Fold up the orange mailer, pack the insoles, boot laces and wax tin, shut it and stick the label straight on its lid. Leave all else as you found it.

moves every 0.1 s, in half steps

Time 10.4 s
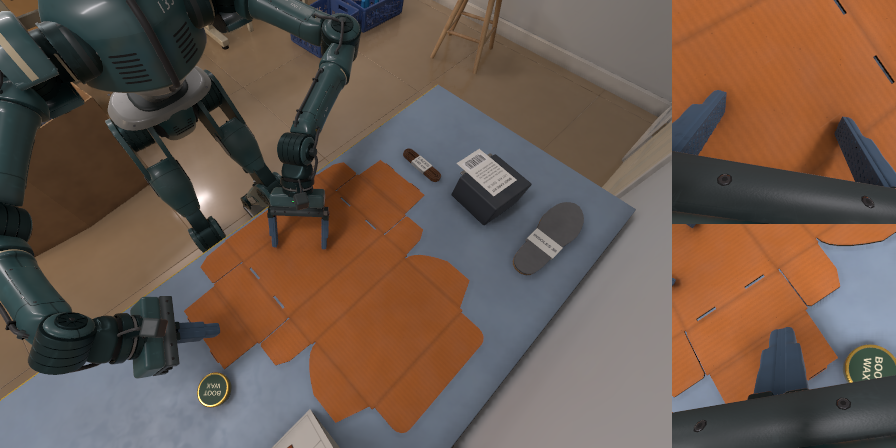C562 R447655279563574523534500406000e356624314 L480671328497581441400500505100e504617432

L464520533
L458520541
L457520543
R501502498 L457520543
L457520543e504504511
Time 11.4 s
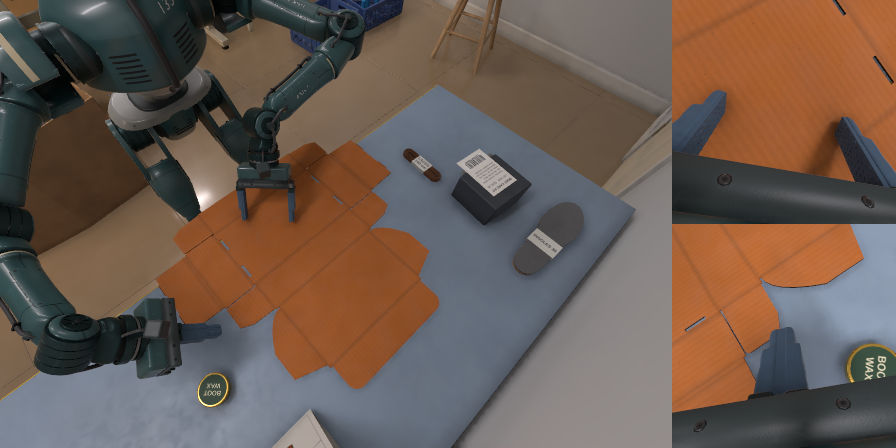C562 R447656279563574523534500406000e356625314 L459671346497580441400500505100e506618439

hold
hold
L495518506
L490516513
L485514519
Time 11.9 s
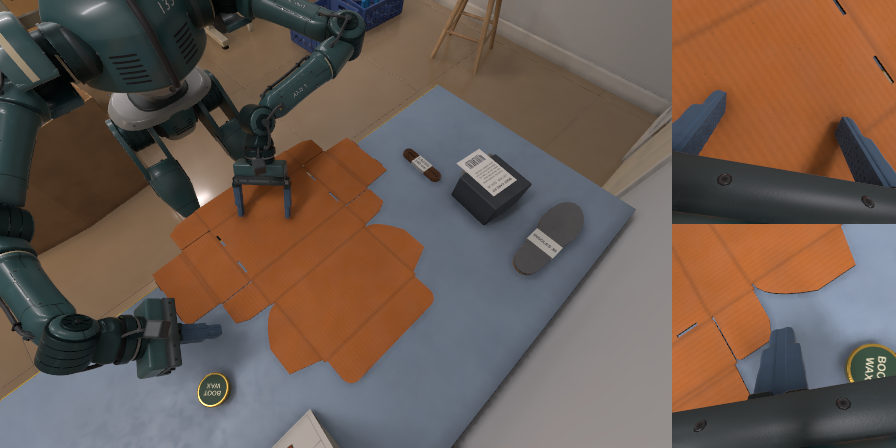C562 R447656279563574523534500406000e356625314 L457671348497581441400500505100e506619439

R500500500 L484512521
R502500501500498497500 L485512519501502498500
R509502502504496488500 L490510513493502490500
R516504502510492477500 L497512508485500481500
R519504505514490473500 L499512504480500477500
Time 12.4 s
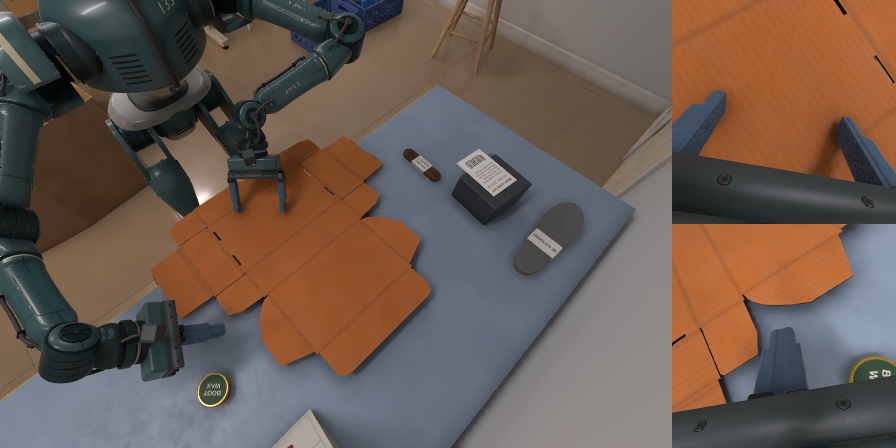C562 R449656279570566529538500407000e357627315 L455671351504575434401510505100e506621440

R519504505512492471500 L499512504479500479500
R519502505512492471500 L500512503479500479500e493526502
R522504507514490473500 L500512503480500477500
R544504521510492480500 L502512501480500477500
R568502540506494489500 L502510501480500480500
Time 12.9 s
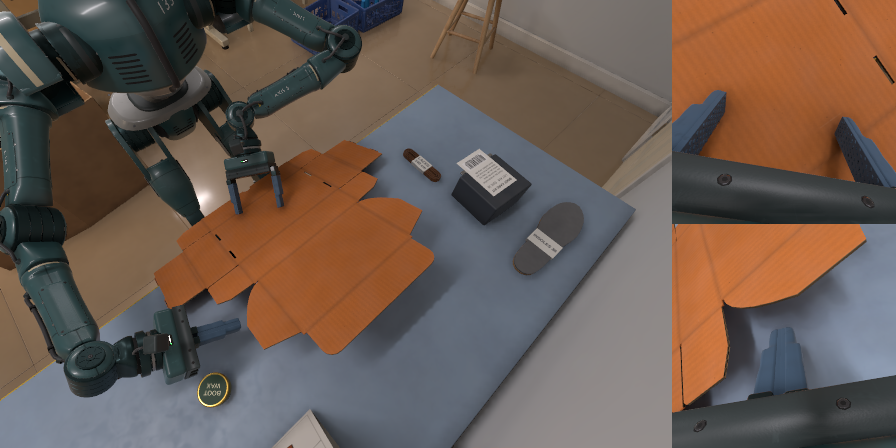C562 R458656283580545540545500411000e364632318 L454671352518555419405531500100e505629441

R582500551502494494500 L503510500490500487500
R582500551502494494500 L503510500500500497500
R560500541502496494500 L504512498513500510500
R531500529504496495500 L504514498524500518500
R509500522504496495500e494506501 L504516498530500523500e509464492
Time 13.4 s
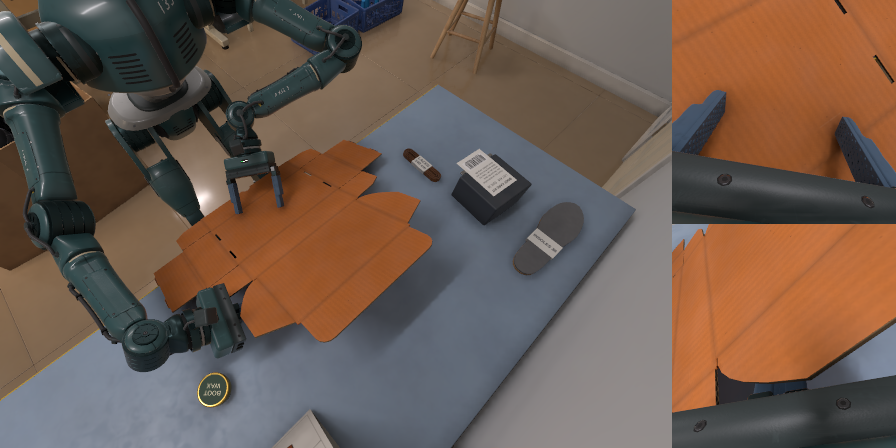C562 R473656294580540545549500413000e376634322 L455671352515561422404526501100e505629441

R501500521504496495500 L504516498530500526500
R495498519502496497500 L503520500529500528500
R493494520504496495500 L503522500529500528500
R486480525505490494500 L503526500531500529500
R480466533506482492500 L502528501528500529500
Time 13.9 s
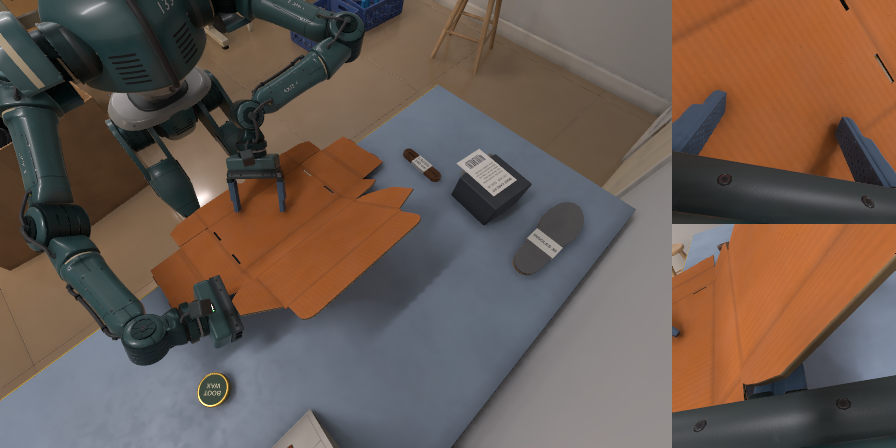C562 R470654299579534551554500416000e372637322 L455671351502579439400507505100e506620439

R473460535505480494500 L502528501519500522500
R469462537502482497500
R464468540502484501500
R460472545502486501500
R456478547502488501500
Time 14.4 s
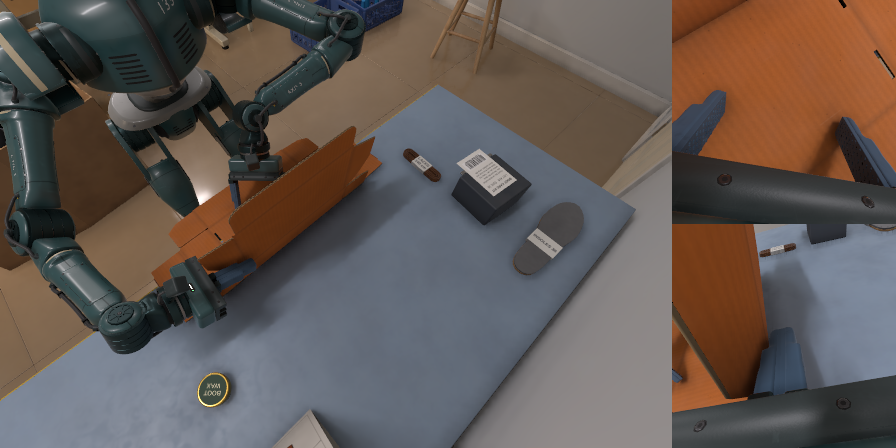C562 R461646309573530561564499423000e363639321 L456671351500581442400503505100e506619438

R456484547e442506496 L495526504503502512500
R453496547500494503500 L496526505493502512500
R451506548 L496526505480500510500
R452514546 L496526505474500508500
R456518541 L496526505475500509500e501540541
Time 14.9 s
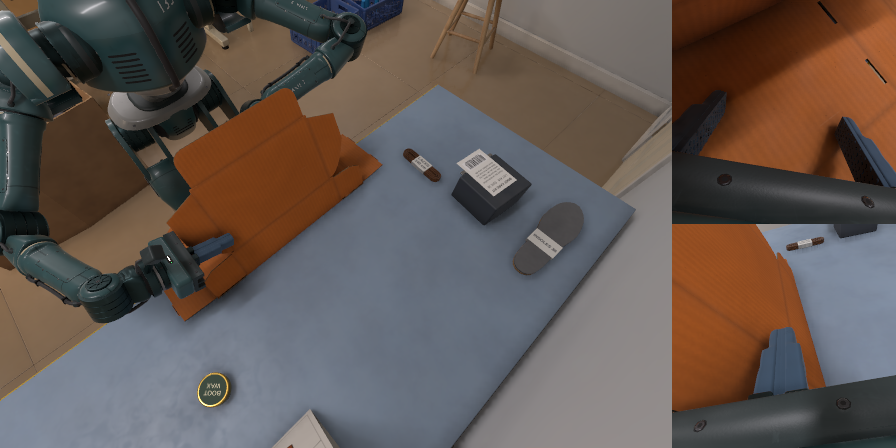C562 R448646322571531563567499426000e346643322 L455671352497569428400501506100e507624446

R461520538 L498526503487500507500e499526524
R467522533
R480516520
R496506502
R520490477500500500500
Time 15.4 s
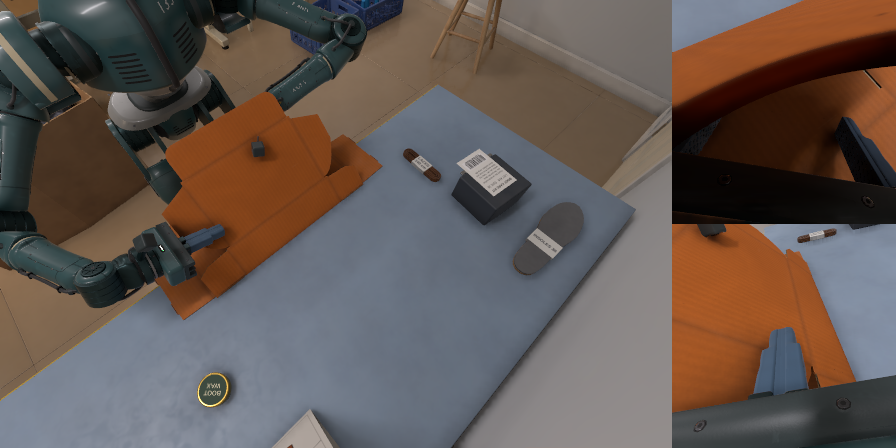C562 R443649327571531564567500426000e337645324 L455671351495564423400500506100e508627449

R541478453 L502528504510498503500
R555478439499502502500e569478480 L503528502520498503500
R560486432498506503500e572474482 L503528502533500503500
R559500427498510503500e571476489 L500530503542500502500
R556514424496514505500e569476492 L499528504539500502500
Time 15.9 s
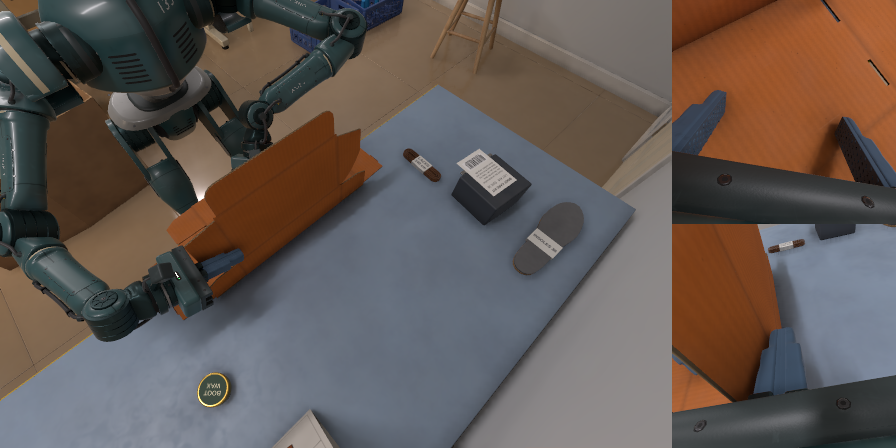C562 R457645310573533560563500422000e355640320 L455671351496578437400500506100e507620442

R547528420494516508500e559476495 L499528504526498502500
R530534415491518511500e549474495
R491532410492516514500e525470491 L501526506508498503500
R455524407489514517500e500468487
R442526418486512522500e485468486
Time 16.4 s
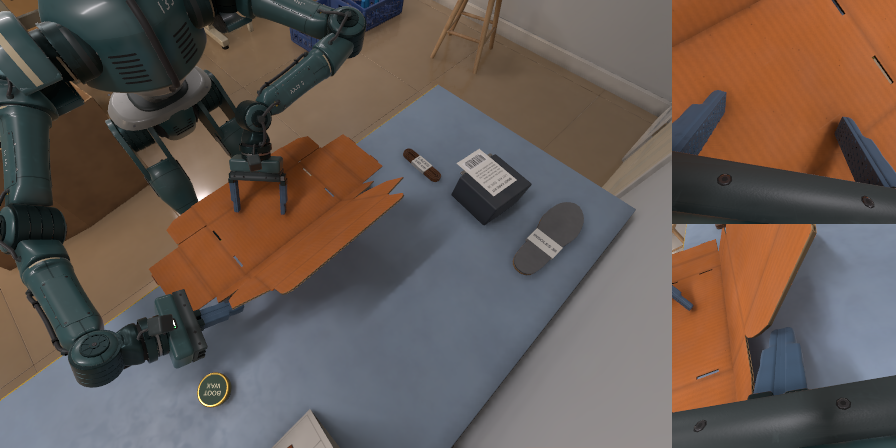C562 R457651290576544548553500415000e364632318 L455671351496581442400500506100e507617439

R448532440485508523500
R467544474486504522500
R484554505488500519500
R499558524493496512500
R504552528498494506500
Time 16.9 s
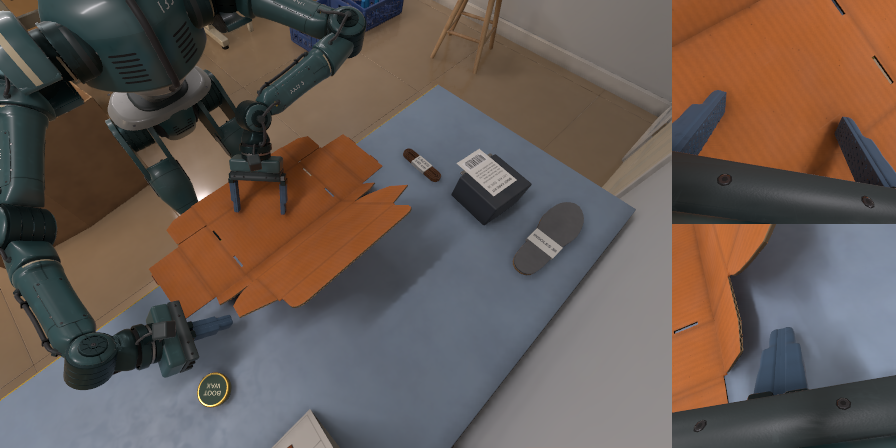C562 R449663285568561540551500414000e361631317 L455671351496581442400500506100e507617439

R505534519
hold
hold
R501502498
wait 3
R501504498
hold
hold
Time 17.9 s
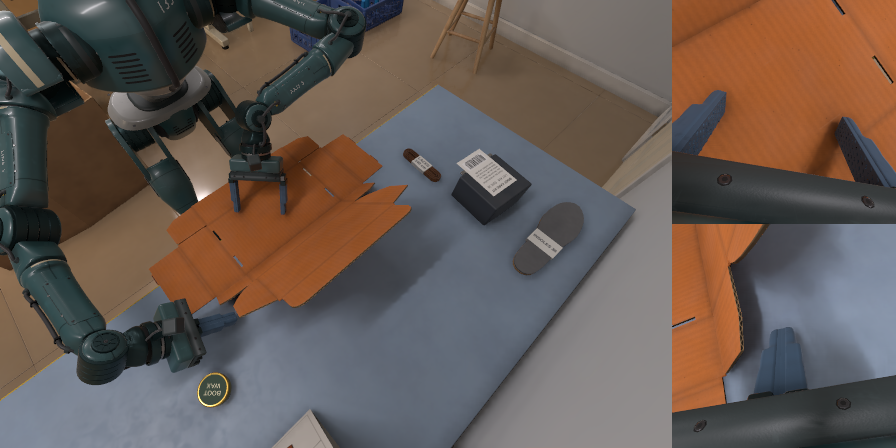C562 R450667287567562541553500415000e361633318 L455671351496581442400500506100e507617439

hold
R493506525
R484504551500502500500
R475490559501506498500e418516502
R473476558501510498500e415502503
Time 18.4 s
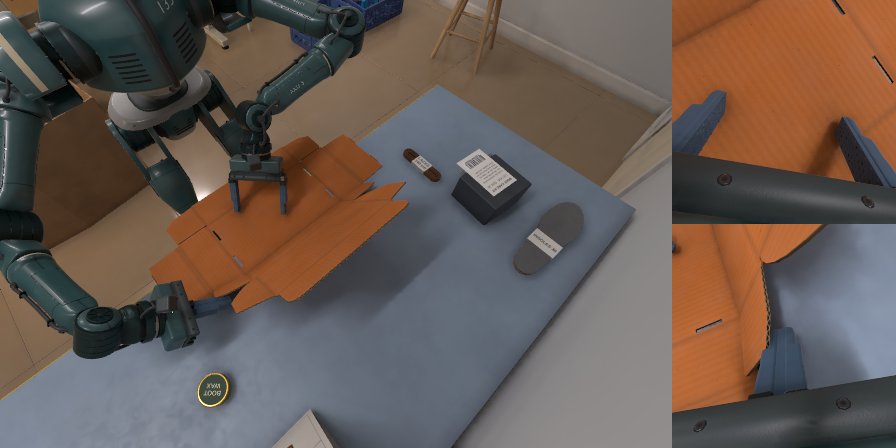C562 R447666295568562539550499414000e350636318 L455671351496581442400500506100e507617439

R480478565502516501500
R492480570502524501500
R506486570501532498500
R517494573501534498500 L499526504
R527498566503536500500
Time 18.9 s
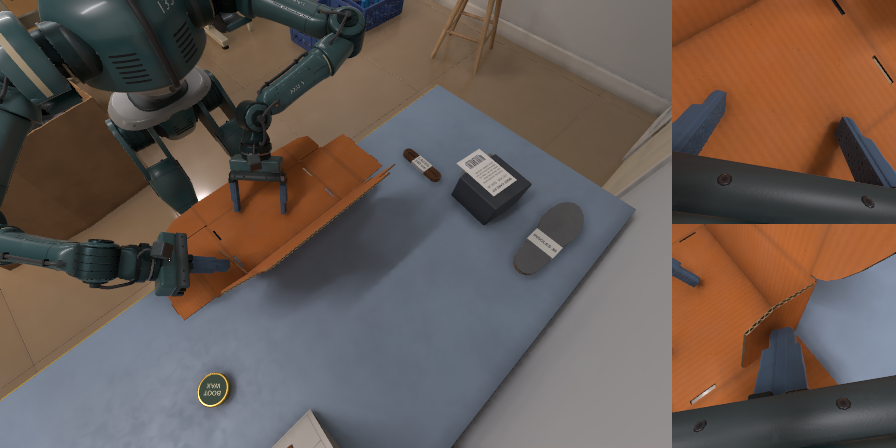C562 R446661314576562518524499403000e332635320 L455671351496581442400500506100e507617439

R536502558503536500500
R546510548503538500500
R552516537501538498500
R551522522501538498500
R548524507501538498500
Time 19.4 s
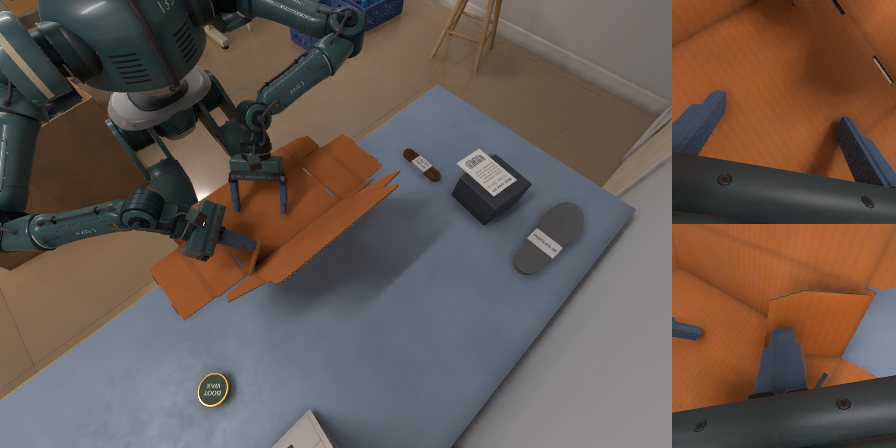C562 R457664324579561494493500400000e340642322 L455671351496581442400500506100e507617439

R542524494500538500500
R535522491502536501500
R520514493500524500500e531520512
R502504497500510500500e507502500
R471486505502504507500
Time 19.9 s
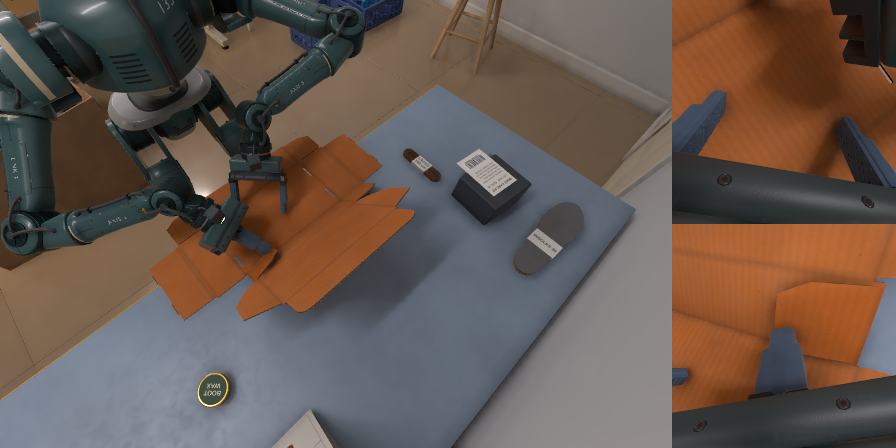C562 R462667323574562475468500405000e350649326 L455671351496581442400500506100e507617439

R442474513505508514500
R422468523507510518500
R411470530510508523500 L499520504
R406480544512508527500 L502496504506498502500
R409492556512510530500 L506470505506492502495
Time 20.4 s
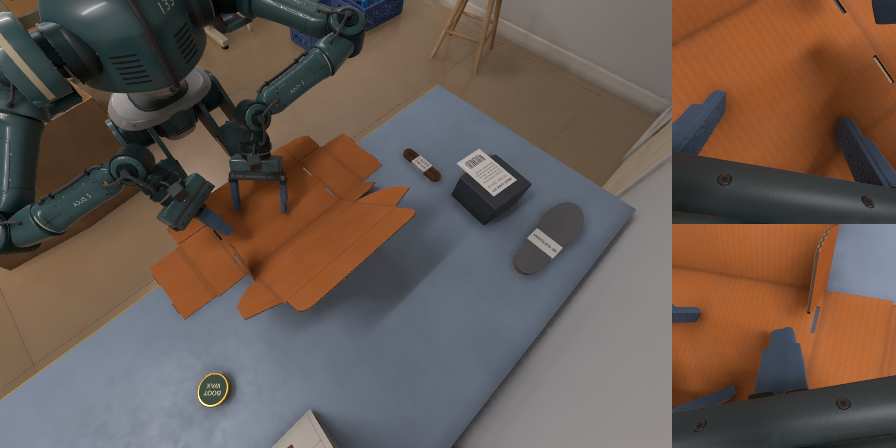C562 R440660332559577474460500408000e342644323 L455670351497583444400499505100e507617439

R419500569515516529500 L524464508512476504500
R430506578516522528500 L539480515525462507493
R445512589518524526500e558504499 L547496518533456510500
R456518597517526523500e575490494 L547500518531454512496
R472524605520528520500e589486495 L548500519531454512500
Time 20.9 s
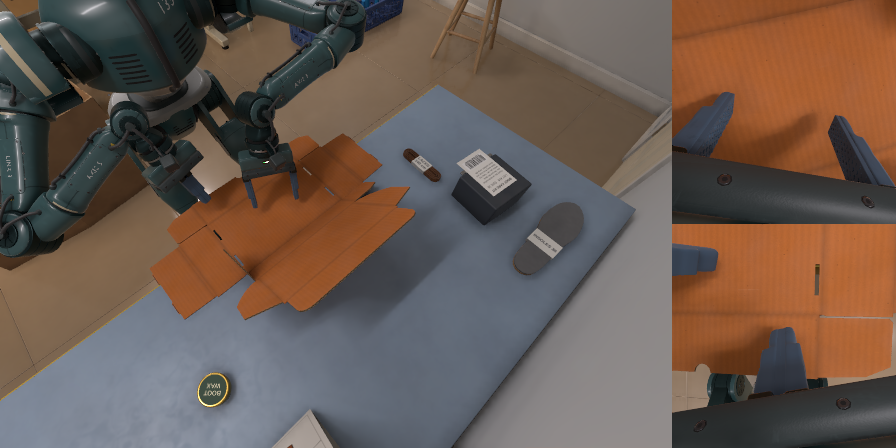C562 R425662355535591477441502419000e352643322 L466666355507594465405495468086e506611436

R487530609521528516500e598490504 L545500520533454510495
R495540605520526510500e589492513 L544502521533454510500
R499548590515522504500e570492514 L541504519531456509500
R505558552505514496500e536486502 L528518519529466512500
R511560516497506490500e502492494 L514536518526478512500
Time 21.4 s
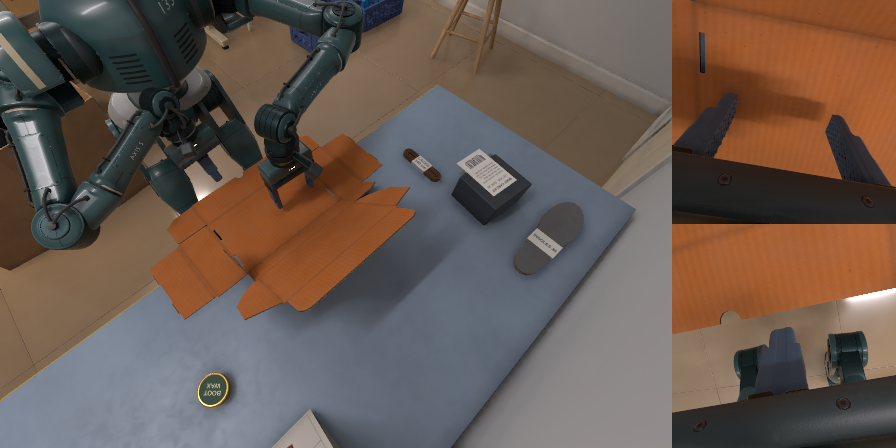C562 R425675375529594480427508432000e372641324 L476669361504600496424500435081e505610432

R508540499497500490500 L504546511515488509500
R505516496499498494500 L500544503
R510516493496500492500 L500528500
R518528486491500485500
R523534483489500484500
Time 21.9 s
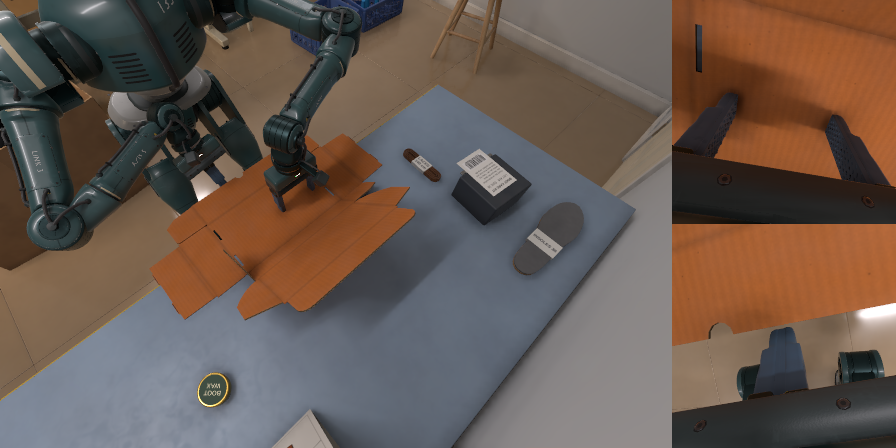C562 R429682373538589475428512432000e369642324 L476673361500600499426500433081e504613431

R521526483489500484500
R513492487
R505454491500500500500
R503436487507500510500e515462484
R502436481512500517500e515454484
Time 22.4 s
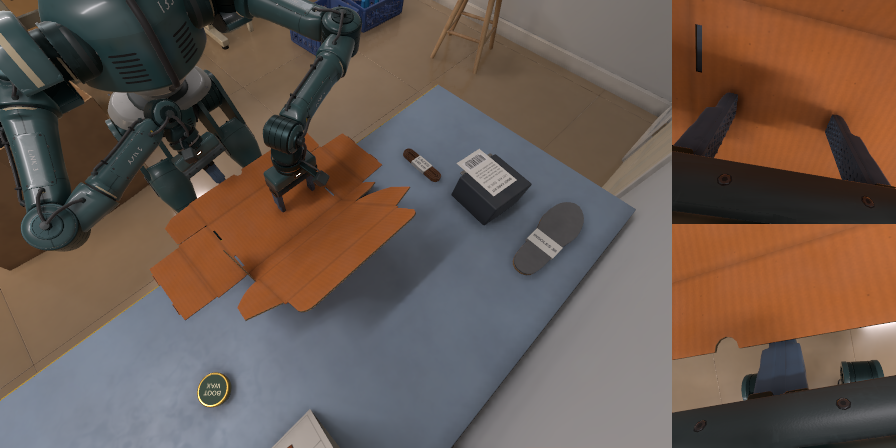C562 R430675371538589475428512432000e370639322 L476673361500600499426499433081e504613431

R504440472515500524500
R506448469518500529500e509446482
R511458463518502532500e509438479
R515468461518502532500e508446483
R517476458518502529500e506454489
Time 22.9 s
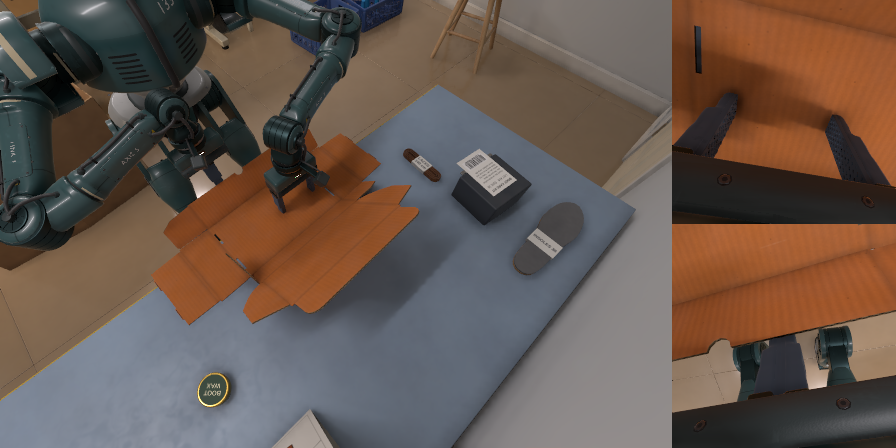C562 R432663363513599491426504433000e372626318 L476673360500600499427499432081e504613431

R521480456516502525500e506458492
R527486455511502519500e509466495
R532492459506500512500
R532500462502500507500
R531506463
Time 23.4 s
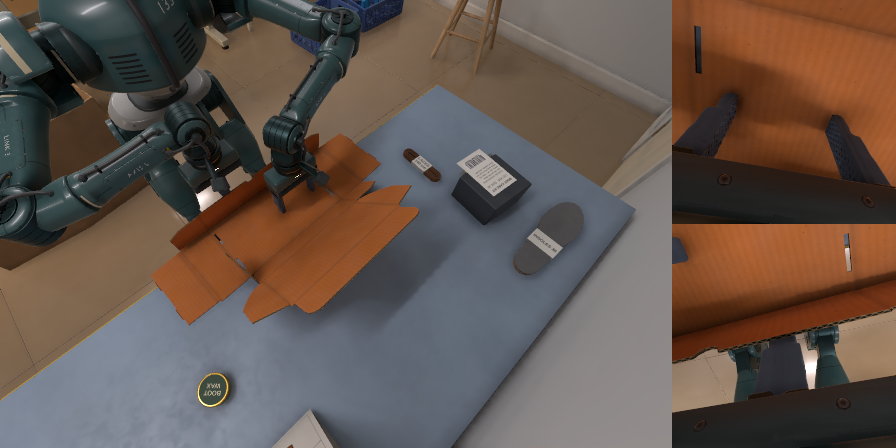C562 R438661354500600500426500433000e375619317 L476673360500600499427499432081e504613431

R530514465
R529518469500500500500
R519514479
hold
hold
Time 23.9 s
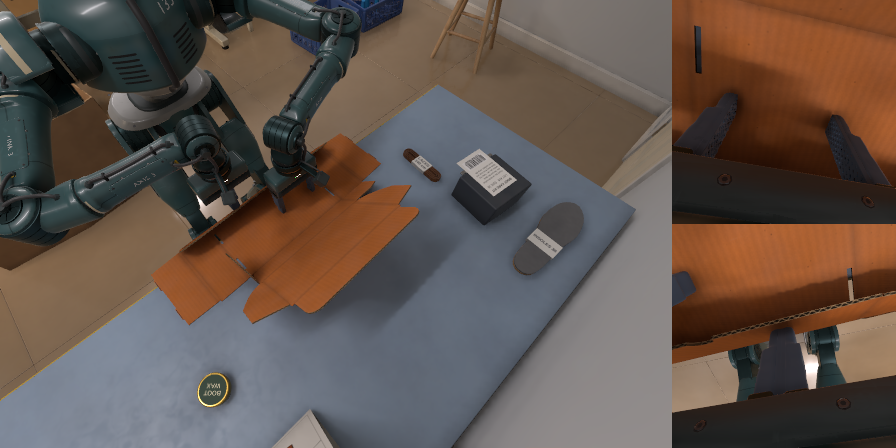C562 R442662349500600500426500433000e376619317 L476673360500600499427499432081e504613431

hold
R507504488500496500500
R509502482500492500500
R507500485
R501500496
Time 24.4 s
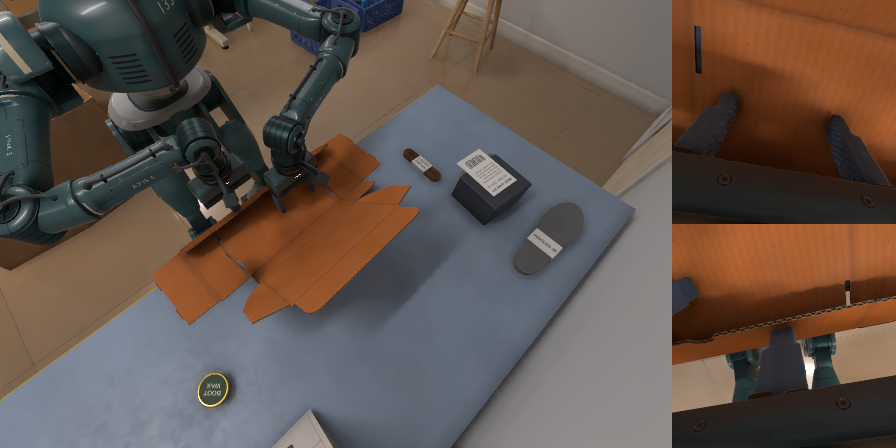C562 R443662347500600500428500430000e376619317 L476673360500600499427499432081e504613431

R483494515
R467486533
R459488537501500498500
R454496527502500497500
R435510506508500493500
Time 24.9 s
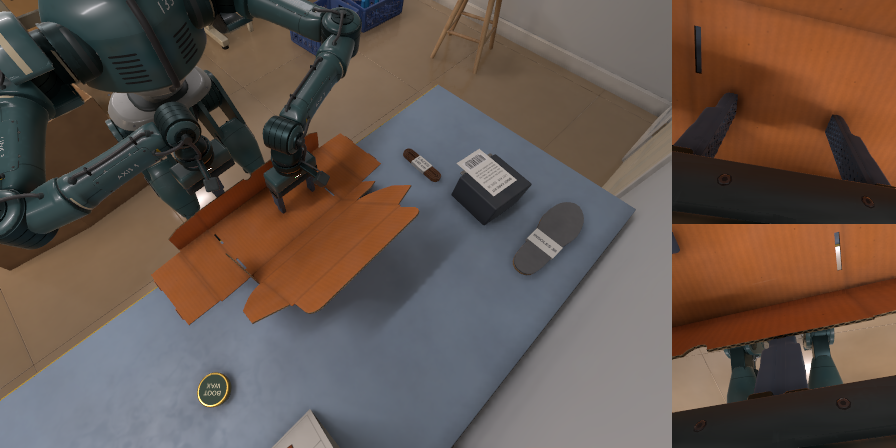C562 R433660354502600501429502430000e371619316 L476673360500600499427499432081e504613431

R415522485514500488500
R410530473518500483500
R416534471518500483500
R435530463517500485500
R458522453514500488500
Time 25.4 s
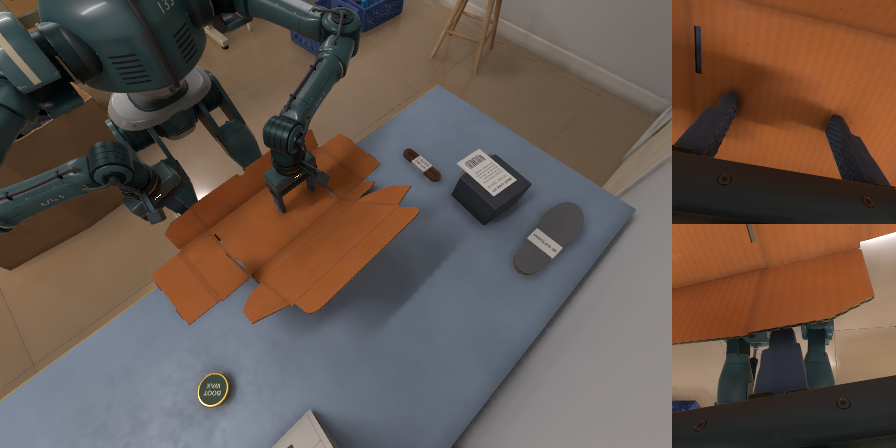C562 R413667348516598514430521432000e334623315 L476673360500600499427499432081e504613431

R488504443508500493500
R515486438e494484498
R535478444e530490490
R549478452e550498488
R562482469e563502488
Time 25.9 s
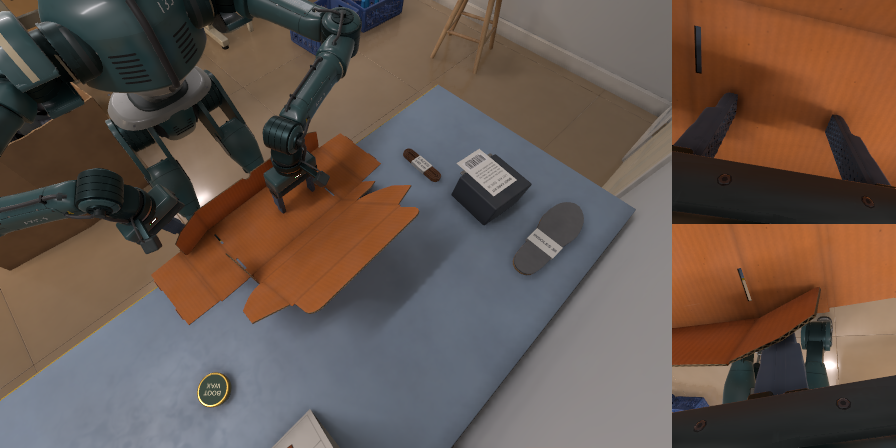C562 R418663333519597518431526433000e333620315 L476673360500600499427499432081e504613431

R571490486e574504489
R573496503e576508493
R571502516e571508496
R562510535
R551516549
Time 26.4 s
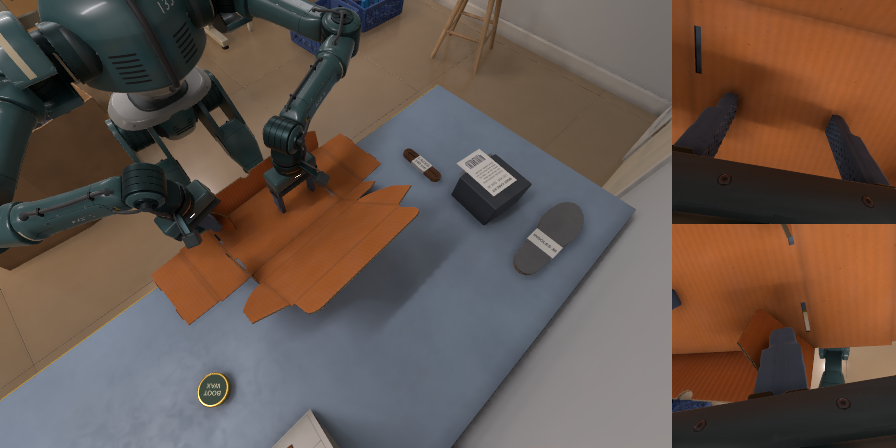C562 R436663337518597518431526432000e352622314 L476673360500600499427499432081e504613431

R530522556
R513522555
R499520547
R495518539
R496512522
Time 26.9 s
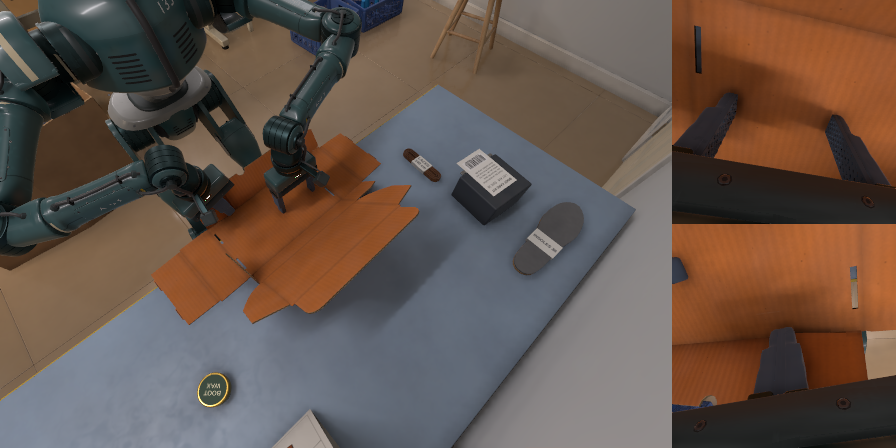C562 R438668349519597517431526433000e358626315 L476673360500600499427499432081e504613431

R499500504
R498478486499500504500
R502458474494500508517
R514466473490500510500
R524486475490500510533
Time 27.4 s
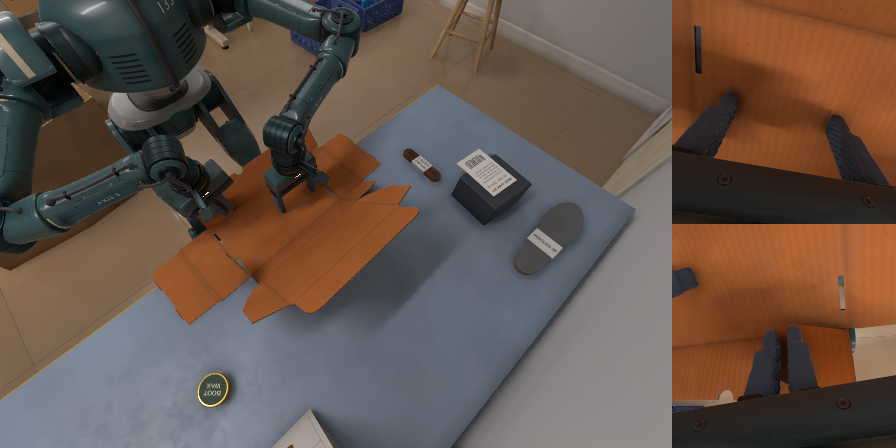C562 R439662345514598513430518431013e361622314 L476673360500600499427499432081e504613431

R530502480490500510500
R532510484490500510531
R531514486493500510500
R531514486493500510528
R533514487491500508500
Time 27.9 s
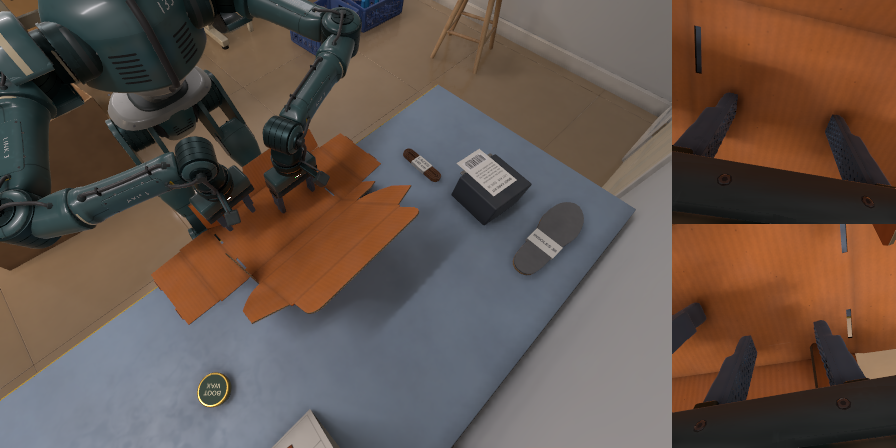C562 R447664341505600505428507430058e373620317 L476673360500600499427499432081e504613431

R531514489491500508525 L501522508504504498497
R531518486492500507500 L505492509503500500500
R528524486492500507509 L514460511500498500487e509474512
R519536492e521502509 L533438513489498501500e518466542
R507544498497500500500 L551442522479502504481e531476574
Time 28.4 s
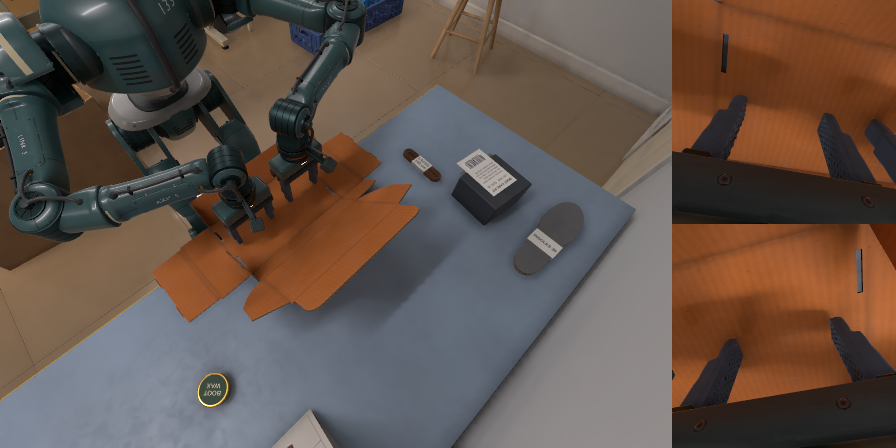C562 R454671338499600499428499430080e382620320 L481664363499600494428495431061e506609435

R503546500 L564460529474506505500
R502540501 L565472530474506505478
R498536499 L565478527474506505500
L566478526475508506478
L568476527475508506500
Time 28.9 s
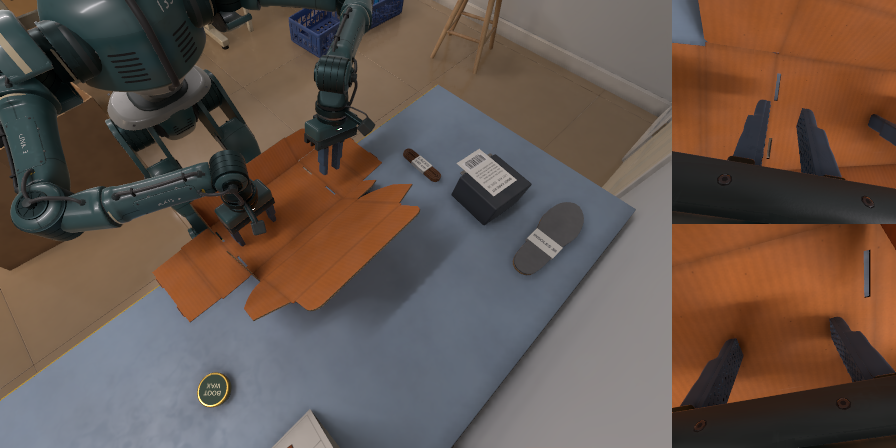C562 R454673339500600499428499430080e382621320 L498656371493595470424475440021e512609460

L568476527472506506482
L571480522471506508500
L576486513470508512489
L576498493473508519500
L574512473475506523500
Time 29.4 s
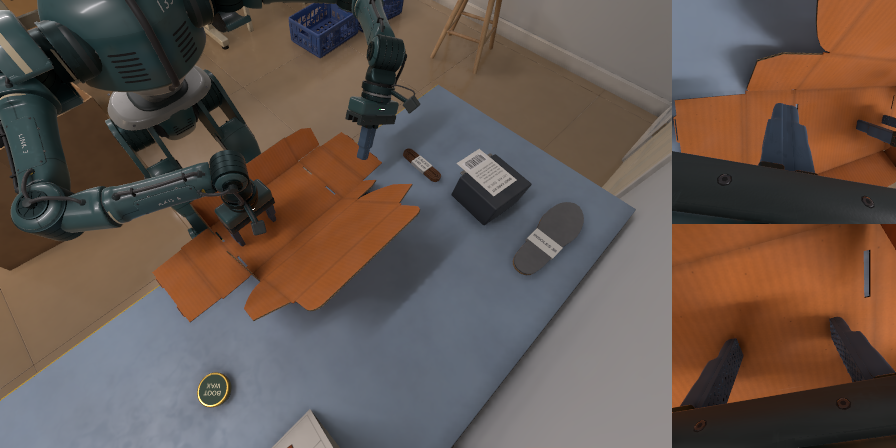C562 R454673339500600499428499430080e382621320 L517651374479582447426451454000e512612476

L570524455475508526500
L567530448477508530500
L559538447480508530500
L542546452482508524500
L510554467489508514500e489528446
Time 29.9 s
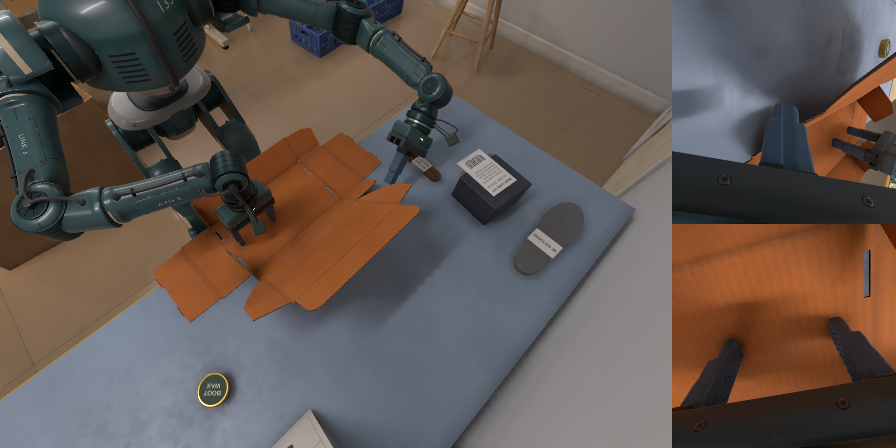C562 R454673339500600499428499430080e382621320 L531660362457562435438427471000e510623459

L485556483495506506500e495520476
L488536493499504502500e496512495
L495516496e498506499
hold
hold
hold
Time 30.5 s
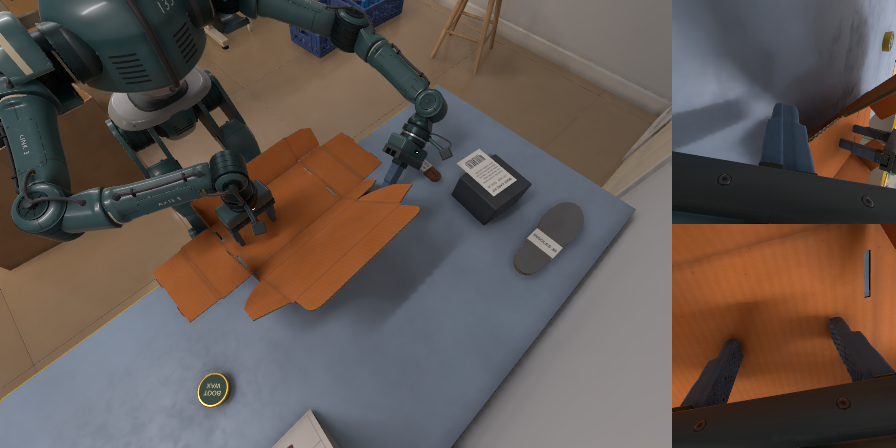C562 R454673339500600499428499430080e382622320 L529666361454561435439426474000e509626456

hold
L502504497
L504506495
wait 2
L504504498
hold
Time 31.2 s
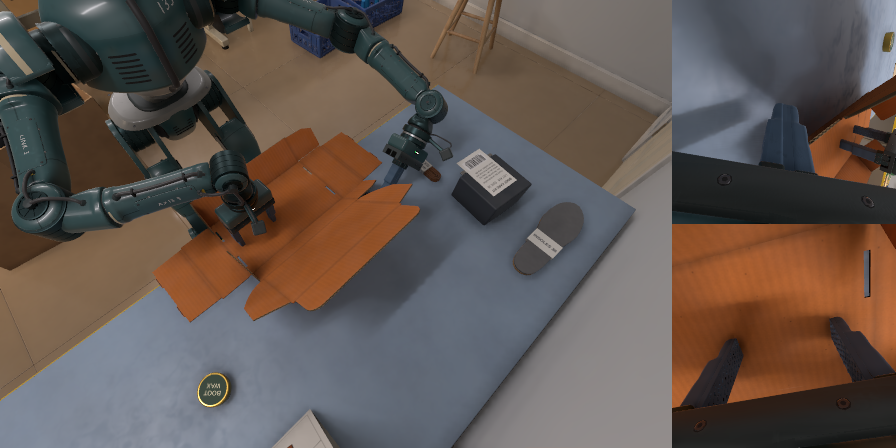C562 R454673339500600499428499430080e382622320 L529666360454561435438426474000e509626455

L493504502
L471506515501502498500
L456504524498506493500
L455492526489510484500
L457482523483514477500
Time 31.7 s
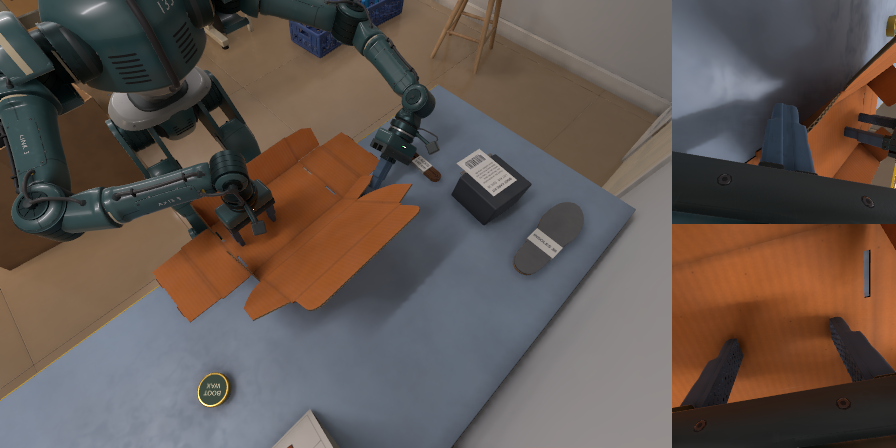C562 R454673339500600499428499430080e382622320 L521665365456562435433429478000e510626466

L461478518482516471500
L459480511483514469500
L458484506483508469500
L456488499484506468500
L453494492486504466500
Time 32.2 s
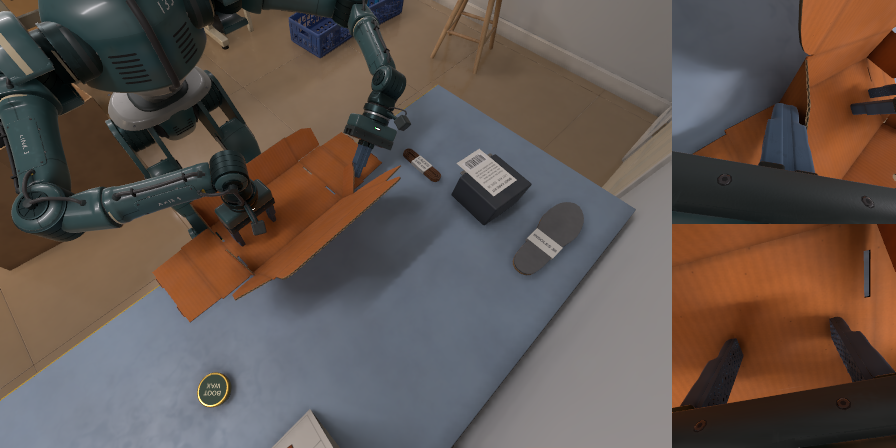C562 R454673339500600499428499430080e382622320 L510660368467562428414450496000e509624480

L451498485488500466500
L450504477490498464500
L453508466492496464500e505492484
L457514454494492465500
L467520447496488466500
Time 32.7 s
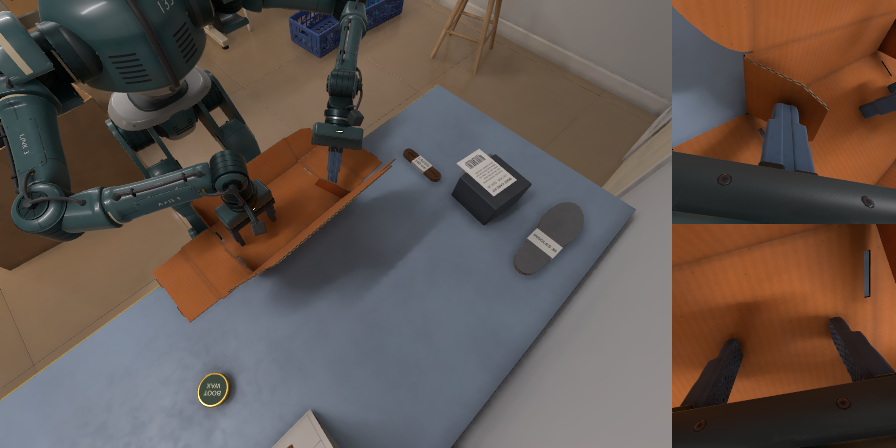C562 R454673339500600499428499430080e382622320 L497660362491562422402480496000e510623479

L481526445498482473500
L496526449500478477500
L504526458501474483500
L509522469501476488500
L508514483
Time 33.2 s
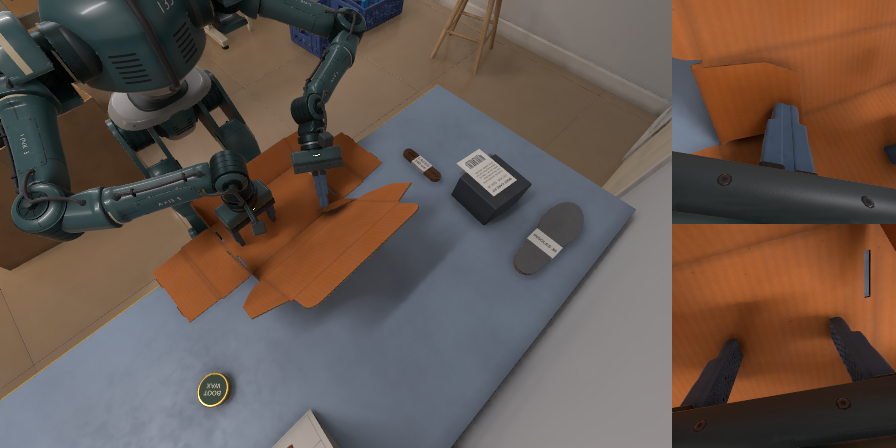C562 R454673339500600499428499430080e382622320 L494666350517561423403499477000e508633464

L502500504504498498500
L491482531509506502500
L483470555515512504500
L482464567520516503500
L489464570523520503500
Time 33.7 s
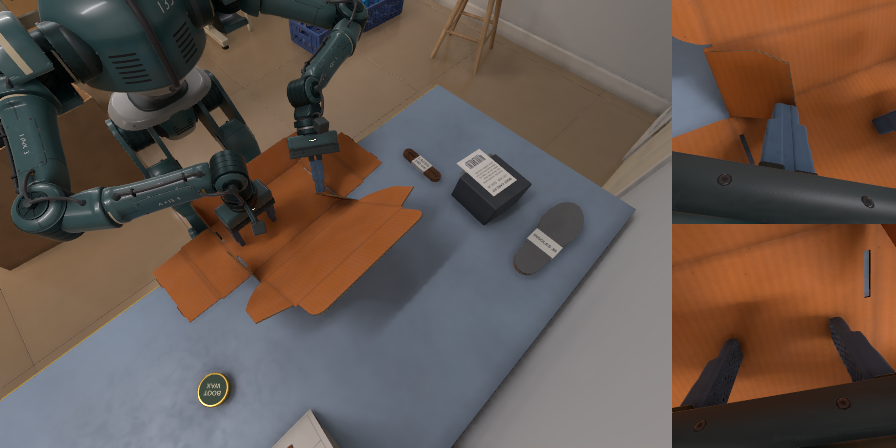C562 R454673339500600499428499430080e382622320 L491660360513569428401501483000e510626470

L503468575523526503500
L515474579524532501500
L519476580524534501500
L522476580523534500500
L520478579523534500500
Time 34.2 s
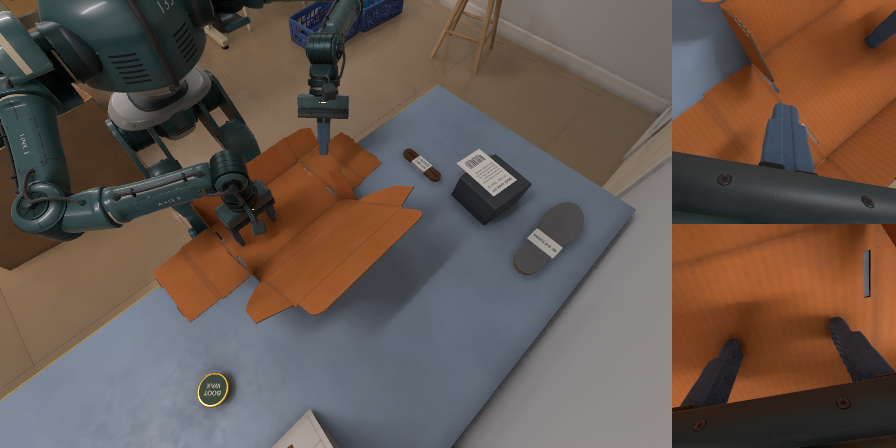C562 R454673339500600499428499430080e382622320 L494652382496582443401502511000e510614487

L511480577523534500500
L498486572520534497500
L482496567518536496500
L468504561518536493500
L459508557518536493500
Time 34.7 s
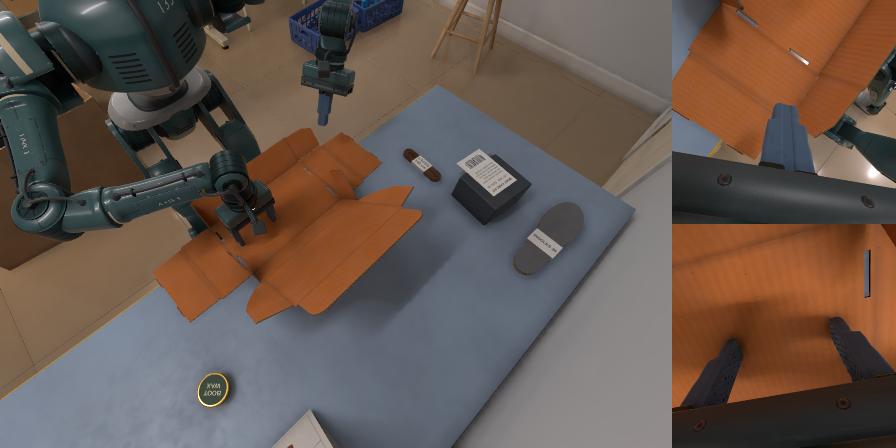C562 R454673339500600499428499430080e382622320 L491649401484591462409502542000e507610496

L456510554515536494500e493490520
L453516547515534494500e497488510
L448534531512532494500e502502491
L448554508511526496500e511518476
L453568486507518498500
